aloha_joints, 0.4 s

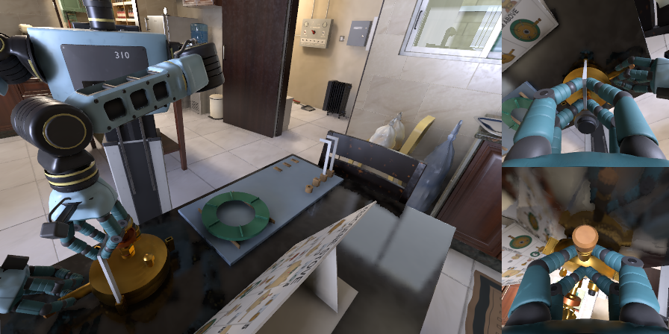R joints 44 42 -64 70 -64 63 -27, 494 -132 818, -5 78 -63, -88 -33 -34, 15, tips 18 -17 130, 19 14 130, -19 5 130, -19 -5 130. L joints 95 -2 -105 56 -79 81 -46, 538 -36 964, 1 1 -100, -22 -97 -2, 0, tips 18 6 131, 19 -9 131, -19 -8 131, -19 8 130. Torso joints 724. Base. Camera 892 78 1302, -78 37 -51, 40 92 5
[1.658, -0.039, -1.824, 0.977, -1.375, 1.410, -0.805, 0.00, 0.018, 0.006, 0.131, 0.019, -0.009, 0.131, -0.019, -0.008, 0.131, -0.019, 0.008, 0.130, 0.774, 0.732, -1.124, 1.223, -1.114, 1.094, -0.475, 0.13, 0.018, -0.017, 0.130, 0.019, 0.014, 0.130, -0.019, 0.005, 0.130, -0.019, -0.005, 0.130, 0.724, 0.000, 0.000, 0.000]

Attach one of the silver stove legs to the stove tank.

[1.658, -0.038, -1.824, 0.978, -1.374, 1.411, -0.804, 0.05, 0.019, 0.010, 0.131, 0.019, -0.013, 0.131, -0.019, -0.012, 0.131, -0.019, 0.011, 0.131, 0.775, 0.732, -1.124, 1.222, -1.114, 1.095, -0.475, 0.00, 0.018, -0.004, 0.126, 0.020, -0.008, 0.119, -0.019, -0.016, 0.118, -0.019, 0.017, 0.118, 0.724, 0.000, 0.000, 0.000]
